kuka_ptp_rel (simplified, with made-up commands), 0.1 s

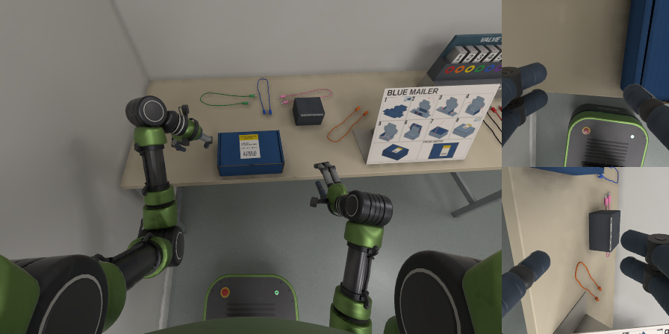R joints 11 -22 143 10 -96 -21, 456 -224 951, 89 20 -41, 40 9 91, 55, tips 0 -37 145, 12 36 147, -12 35 146. L joints 5 17 117 43 -113 107, 563 194 973, 27 4 -96, 5 -100 -3, 60, tips 0 39 146, 12 -38 147, -12 -38 147. Torso joints 585. Base. Head 0 58. Camera 101 0 1576, 53 0 -85, 0 -100 0

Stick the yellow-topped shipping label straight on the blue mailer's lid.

END
